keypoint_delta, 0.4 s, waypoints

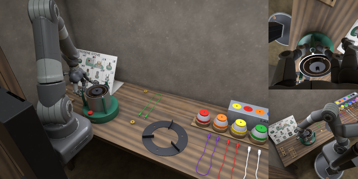R -411 783 1104, 0 100 3, 23 -3 97, 23, tips 0 -26 175, 30 99 174, 0 21 177, -30 111 169. Base. Camera 1764, -5 58 81, 100 8 0

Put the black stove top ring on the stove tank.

R500486500499501495502501507t500498500i500523485m500505501r500511491 B500500500
